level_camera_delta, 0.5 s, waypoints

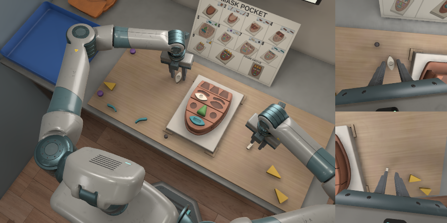R 255 1180 361, 0 100 -1, 71 0 -70, 25. L -46 1229 701, 0 100 0, 95 0 -30, 41. Base. Camera 1264, -7 92 39, 100 8 0

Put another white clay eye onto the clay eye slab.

R500500500 L500501500500500500479 B500500500
